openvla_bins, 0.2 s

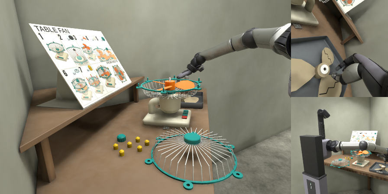R 223 -54 1107, 2 96 27, -99 -2 12, 2, tips 13 28 104, 13 50 104, 5 36 62, -8 34 55. Base. Camera 1096, -4 -96 -27

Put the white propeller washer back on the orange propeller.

128 128 128 128 128 128 13 128 130 128 128 127 128 128 128 128 128 128 128 128 128 128
